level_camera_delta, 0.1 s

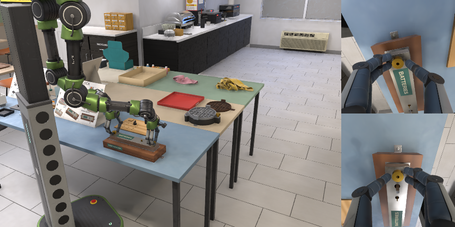R -110 811 1469, 0 100 -1, -40 -1 -92, 28, tips 0 -24 145, 12 20 146, -12 22 146. L -353 813 1609, 0 100 -1, 73 0 68, 29, tips 0 24 145, 12 -22 147, -12 -22 147. Base. Camera 902, -1 40 92, 100 2 0

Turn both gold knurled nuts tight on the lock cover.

R501500501501425500502t500499500i500502501m500501500 L500499500501425500502t500501500i500499500m500499500 B500500500
